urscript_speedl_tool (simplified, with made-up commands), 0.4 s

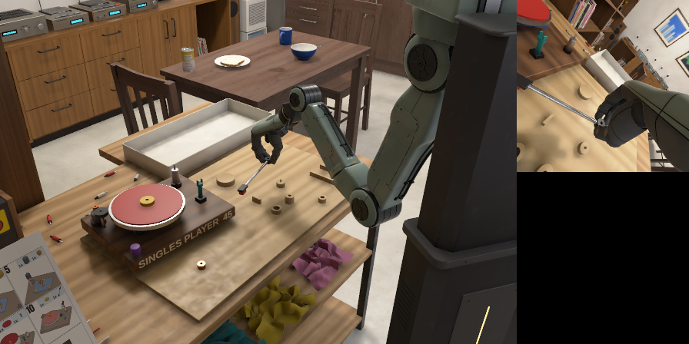R 31 747 1326, 7 99 12, -81 -1 58, 11, tips 20 40 148, 31 71 150, 8 71 149, -13 50 68. Base. Camera 869, 0 52 86, 100 0 0

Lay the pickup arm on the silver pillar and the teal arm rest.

speedl(in_tool([0.141, 0.149, -0.110, -0.15, 0.04, -0.93]), a=5)
rq_move(255)
set_thumb([0.000, 0.000, 0.000])
set_index([0.000, 0.000, 0.000])
set_middle([0.000, 0.000, 0.000])
set_ring([-0.003, 0.005, -0.002])
set_base([0.000, 0.000, 0.000])
